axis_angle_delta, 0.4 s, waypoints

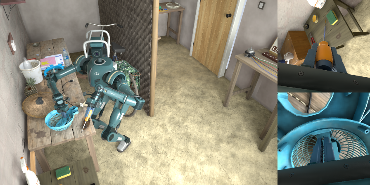R 451 -36 75, -1 1 -100, -36 93 1, 5. L 446 332 308, 71 12 -69, -68 -14 -72, 30. Base. Camera 1021 1305 1349, -59 -52 -62, -65 76 -1

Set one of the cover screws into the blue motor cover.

right position: 0.0 0.0 -0.2; gripper: 0.5
left position: 0.0 0.0 0.0; gripper: 0.0
base: 0.0 0.0 0.0
